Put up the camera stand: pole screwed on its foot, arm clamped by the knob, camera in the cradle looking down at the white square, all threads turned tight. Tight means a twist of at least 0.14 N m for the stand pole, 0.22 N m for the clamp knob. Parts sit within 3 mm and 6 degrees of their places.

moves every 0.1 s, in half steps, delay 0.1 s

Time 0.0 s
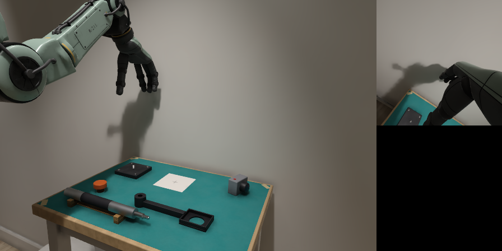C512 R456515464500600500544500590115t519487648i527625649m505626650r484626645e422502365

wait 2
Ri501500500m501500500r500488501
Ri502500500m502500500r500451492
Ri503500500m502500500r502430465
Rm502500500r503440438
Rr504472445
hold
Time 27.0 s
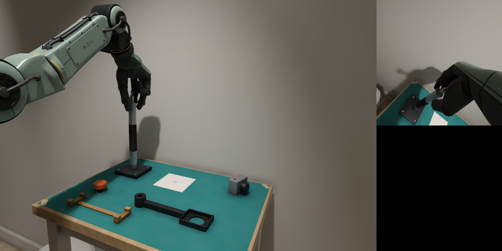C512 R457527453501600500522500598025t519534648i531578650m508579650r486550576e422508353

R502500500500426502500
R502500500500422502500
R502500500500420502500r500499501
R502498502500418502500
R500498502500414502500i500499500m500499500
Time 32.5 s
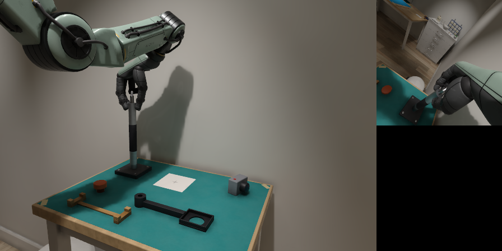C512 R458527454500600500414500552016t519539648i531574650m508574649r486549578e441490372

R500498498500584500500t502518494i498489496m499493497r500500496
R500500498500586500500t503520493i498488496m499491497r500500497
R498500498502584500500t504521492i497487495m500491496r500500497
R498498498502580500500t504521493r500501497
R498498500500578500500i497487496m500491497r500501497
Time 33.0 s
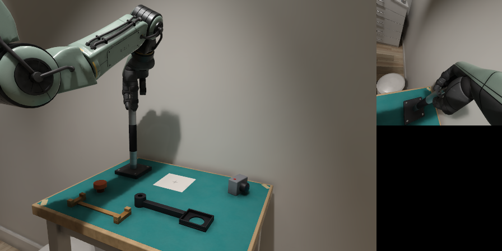C512 R457527453500600500478500597014t519540647i531574650m508573648r486549572e429504357

R498498500500576498500r500501497
R498498500500572498500t504520493i498487496m500492497r500501497
R498498500500572500500t503519494i498488496m500493497
R498500500500572500500t503517495i498489496m500494497r500501498
R498498500500572500500t503516495r500501499
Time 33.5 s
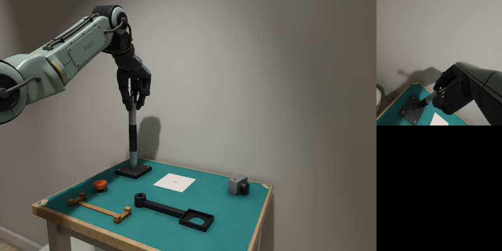C512 R457527453500600501547500588014t519540648i531573650m508572649r486551568e419509352

R498498502498574500500t503515496i498490497m500495498r500501499
R500500502498576500500
R500500502498578498500
R498500500498580498500i498491497
R500500502500582500500t502509498i499495499m500497499
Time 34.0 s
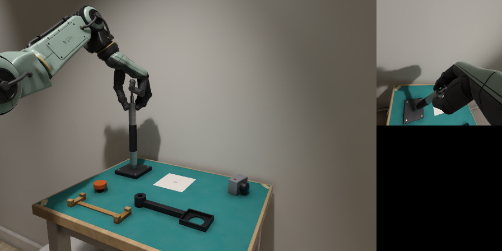C512 R457527453500600501594500533014t519539648i531573650m508572649r486552567e414505362

R500500502498584500500t500501500i500499500m500499500
R500500502498570500500t500499500i500501500m500501500
R500500500498506500500
R500500498498442502500t501500500i500501500
R502500496498418502500t501499500i500501500m500501500
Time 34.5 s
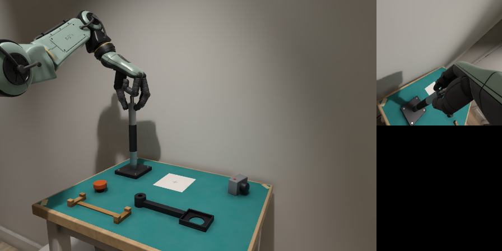C512 R457527453500600500599500510018t519537649i531575650m508574649r486551567e413502367

R502500498500416500500t500497500i500503500m500503500
R502502500502418500500t500497499i500503499
R500502500500422500500r500500501
R500502498500424500500t500499500i500502500m500501500r500498506
R500502498502424502500m500501501r500497508
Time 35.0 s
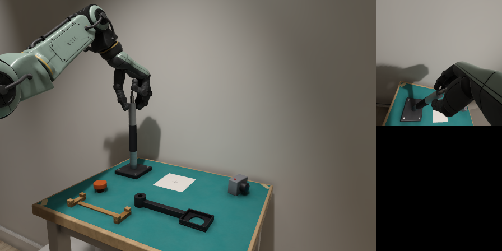C512 R457527453501600499565500576024t519534648i532578650m508577649r486551569e417508354

R502500498502426502500t501500501m500502501r500497508
R502500500500426502500i499500500r500499506
R502502502500426502500r500500504
R502500502500426502500
R502500500500424502500
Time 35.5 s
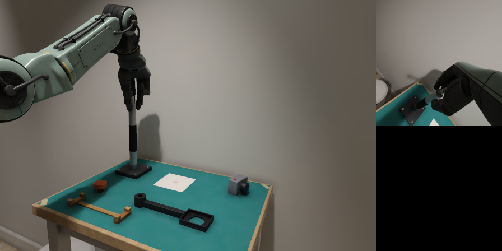C512 R457527453501600500499500600026t520534649i531579650m508579650r486548579e425506354

R502500500500422502500r500500501
R502500500500418502500
R502500502500416502500
R500500502498414502500t500503500i500497500m500497500
R500498500498416502500t500505500i500495500m500495500
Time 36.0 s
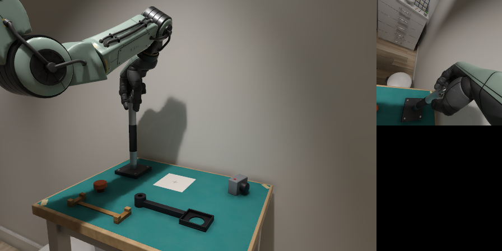C512 R458527453501600500428500570025t520534649i531578650m508578650r486548580e438496367

R500496500500424502500t500505500i500495500m500495500
R500498500500452502500t500501500i500499500m500499500
Rt500506498i499497499m500498499r500500499
Rt501514495i499493497m500495497r500500496
Rt502518494i499491497m500492496
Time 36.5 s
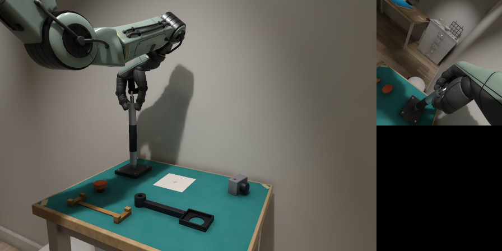C512 R458527453500600500408500539016t520539648i530575650m508574649r486548578e443487375

R500498500500506500500t502519494i499490497r500500496
R498498498500536500500t502521493i498489496m499491496r500500497
R498498498500566500500t502521492i498488496r500500497
R498498498500582500500t503522492i498487496m499490496r500501497
R498498498500586500500r500501497
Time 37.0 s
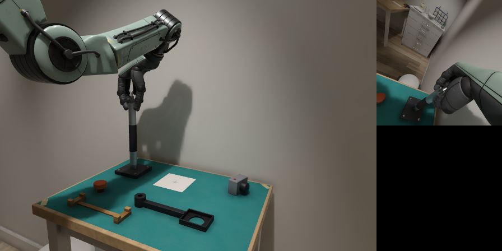C512 R458527453500600500433500574014t519541648i531575650m507573649r486549573e438497366

R498498498500584500500t503521493m500491497r500501497
R498498500500582498500
R498498500500578498500t503519493i498489496m500492497r500501497
R498498500500576498500t503518494i498490497m500493497
R498498500500574498500t503517494m500494497r500501498
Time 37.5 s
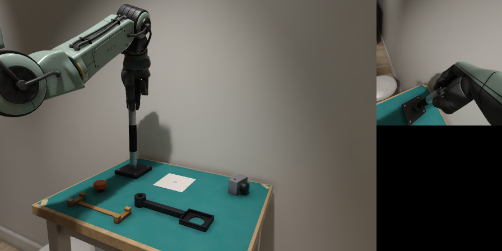C512 R457527453500600500504500600014t519540648i531574650m507572649r486550568e425507354

R498498500500572498500t503516495i498491497m500494498r500501499
R498498500500572498500
R498498502500574498500t503515495m500495498
R498498502500574500500
R500498502500576500500
